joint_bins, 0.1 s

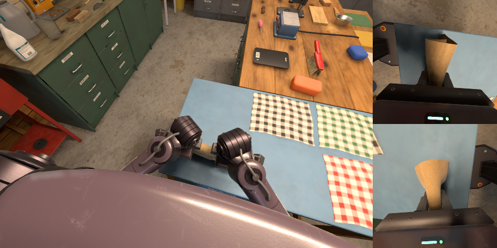R joints -1 18 -45 129 10 -108 -52, 339 -56 962, 20 -1 -98, -98 1 -20, 27. L joints -7 15 -37 130 2 -106 -52, 343 70 961, 20 0 -98, 98 0 20, 26. Torso joints 822. Base. Camera 119 18 1517, 50 14 -86, 27 -96 0

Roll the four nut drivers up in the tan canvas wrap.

128 123 132 123 129 127 123 48 129 123 131 123 129 127 123 47 128 128 128 128
